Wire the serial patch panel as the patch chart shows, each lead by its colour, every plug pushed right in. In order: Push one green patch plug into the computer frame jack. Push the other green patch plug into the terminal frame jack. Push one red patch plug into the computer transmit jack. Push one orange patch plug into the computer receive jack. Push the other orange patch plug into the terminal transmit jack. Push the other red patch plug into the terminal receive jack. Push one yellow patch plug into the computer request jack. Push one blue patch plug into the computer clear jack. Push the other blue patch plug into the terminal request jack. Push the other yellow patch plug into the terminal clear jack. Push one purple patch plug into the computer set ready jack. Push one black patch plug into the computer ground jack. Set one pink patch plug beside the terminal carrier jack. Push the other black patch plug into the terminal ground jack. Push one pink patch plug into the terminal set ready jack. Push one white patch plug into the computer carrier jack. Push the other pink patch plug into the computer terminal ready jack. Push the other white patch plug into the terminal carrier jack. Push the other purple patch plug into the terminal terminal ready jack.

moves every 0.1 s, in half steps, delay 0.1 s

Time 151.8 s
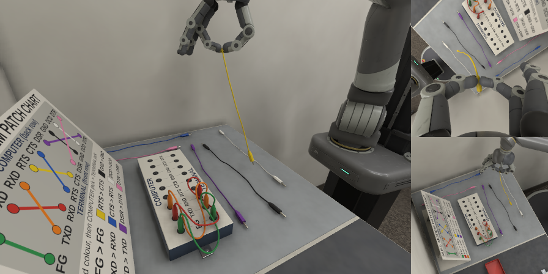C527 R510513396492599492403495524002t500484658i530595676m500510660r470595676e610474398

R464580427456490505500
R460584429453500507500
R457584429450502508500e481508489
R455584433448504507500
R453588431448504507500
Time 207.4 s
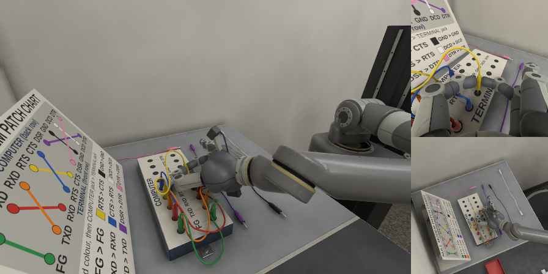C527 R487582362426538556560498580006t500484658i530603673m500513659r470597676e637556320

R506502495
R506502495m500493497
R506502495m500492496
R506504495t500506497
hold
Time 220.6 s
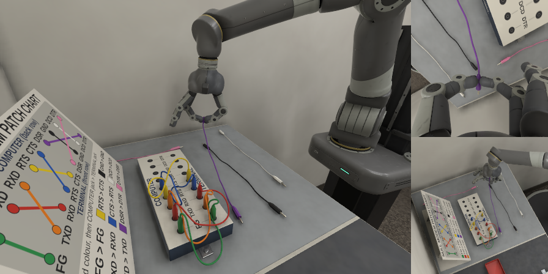C527 R500568414493600501401493510002t500485658i530596675m500510660r470597675e597480390

R541390498
R541390495
R542390493
R540388489501502498500
R535390483
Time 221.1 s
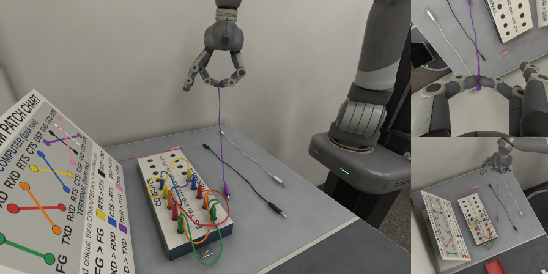C527 R512537412493600501401493510002t500485658i530595676m500510660r470595676e614472402

R525400462
R515418442498500496500e494504478
R499470420487500498500e487506471
R482524405474500501500e488506476
R466558414466500502500e483506480
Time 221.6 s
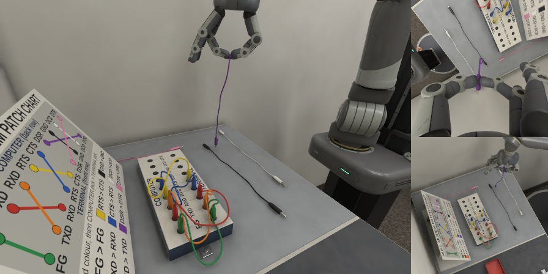C527 R516518400493600497401494511002t500485658i530595676m500510660r470595676e617471404

R454574424460500503500
R443580436456502505500
R437582444453502507500
R433582449450502508500
R430582449450502508500
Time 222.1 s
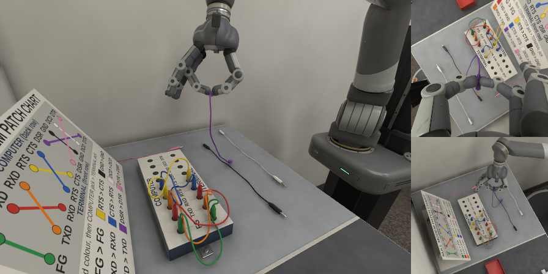C527 R502539377491590457401496513002t500485658i530595676m500510660r470595676e608474397

R427582451450502508500
R427582454450502508500e408548480
R426586456453502507500
R426586456458502507500
R431586459465504507500
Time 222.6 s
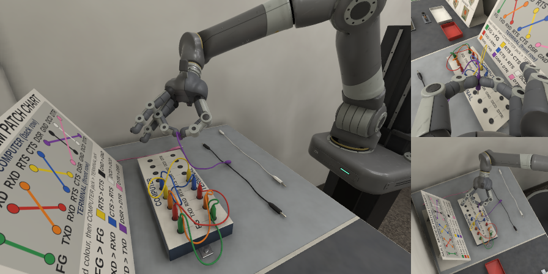C527 R482561363487562422401498515002t500485658i530595676m500510660r470595676e584486391

R439584461472504504500
R456570468483502503500
R474550478
R490526490
hold
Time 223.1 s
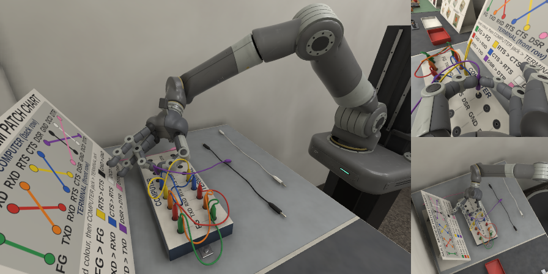C527 R470579354485548413401498515002t500485658i530595676m500510660r470595676e565502390

hold
R500500500
R500502500t500511494m500482489e500504493
R499508502499502502500t500510495m500484491
R497516500497502500500t500509495m500486492
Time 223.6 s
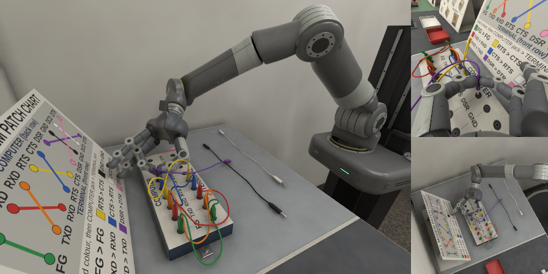C527 R469579354484547413401498516002t500485658i530595676m500510660r470595676e565503389

R497514500497500500500
R497510500t500508496m500487493
R500506500m500488493
R500504503t500507496
R501502506
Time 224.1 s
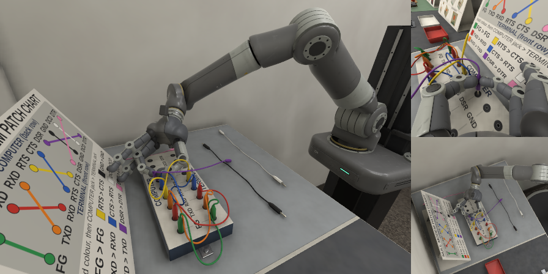C527 R469582354484546413401497517002t500485658i530595676m500510660r470595676e564504389

R501500508m500489494
R501500508
R501500508
R501500508503500500500
R500500510
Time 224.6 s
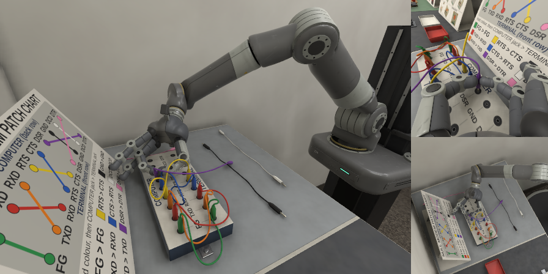C527 R469582356484546413401498517002t500485658i530595676m500510661r470595676e564504390

R500500510t500507496
R500502510
R499504512
R500504510
hold
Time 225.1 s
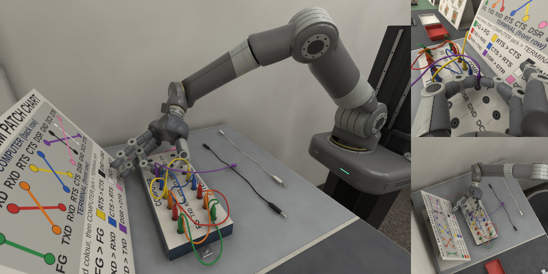C527 R469582358484547413401497517003t500484659i530595676m500511661r470595676e564504391

R501502506
hold
hold
hold
hold
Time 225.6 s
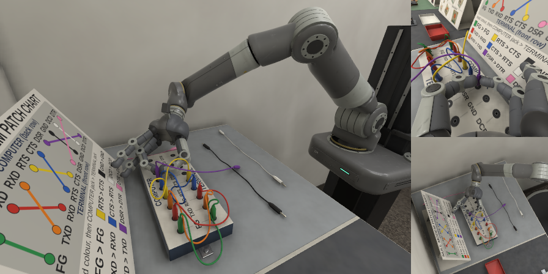C527 R470582359484547413401497517003t500484659i530595676m500511661r470595676e564504392

hold
hold
hold
hold
hold
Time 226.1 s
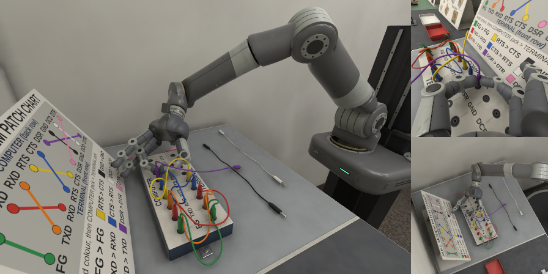C527 R470582359484547413401497517003t500484659i530595676m500511661r470595676e564504392

hold
Rt500510494i500502499m500485491r500502499
Rt500517489i500505497m500475482r500505498
Rt500523483i500504498m500466472
R499504504t500524483i500501499m500465471r500501500
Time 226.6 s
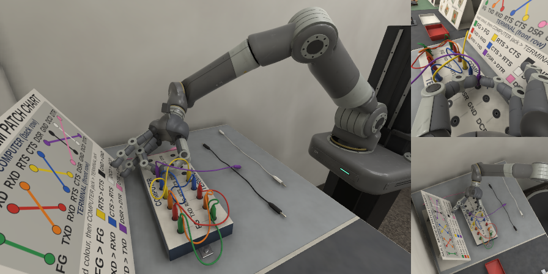C527 R470582359484547413401497517003t500484659i530597675m500511661r470597675e564504392

Ri500498501r500498501
R499504504t500524482r500497501
R499508504i500498501r500497501
R499512504
R499514504
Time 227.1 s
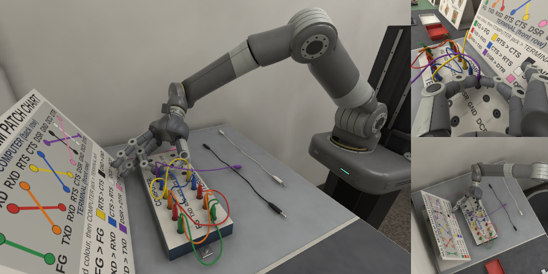C527 R470583359484547413401497517003t500484659i530596675m500511662r470595676e563504392

R499516502
R499520502
R499526502
R499528504
R499528504
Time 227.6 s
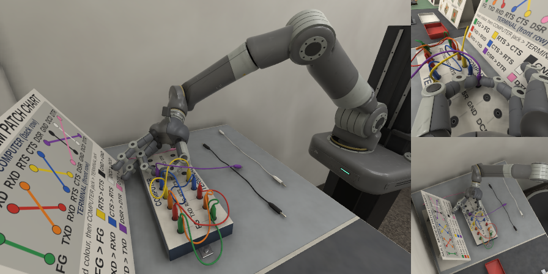C527 R470585359484546413401497517003t500485659i530596676m500511661r470595676e562505392

R498528503
R498524503
R500524503
R503524502
R500524503
hold
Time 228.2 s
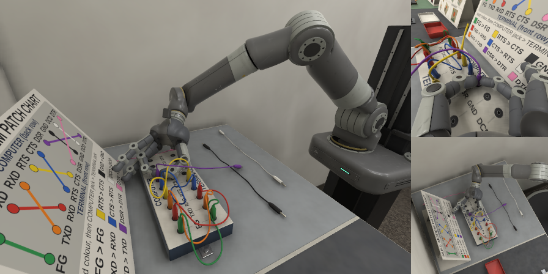C527 R470586359483546413402497517003t500485659i530596676m500511661r470595676e562505392

hold
R499514502504506498500t500513492m500480487
R500508503504514498500t500499500m500499500
R500506503t500498500m500501500
R499506502503504500500t500497500m500503500
Rt500496500m500504500
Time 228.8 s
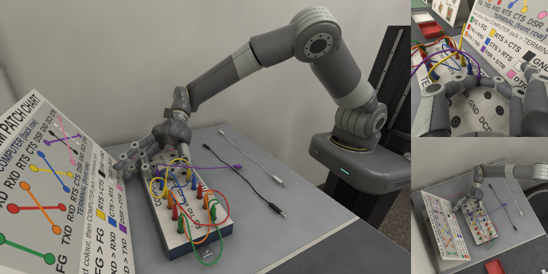C527 R470586359479547414403497523005t500483659i530596676m500511662r470595676e564503390

R500502500t500494499i500508496m500508499r500506497
R501494508i500516491m500506499r500521488e500500497
R504482522t500498499i500517490r500518490
R507470547501500498500t500501500i500516490m500501500r500524483
R513464574510498497500i500513491r500514489
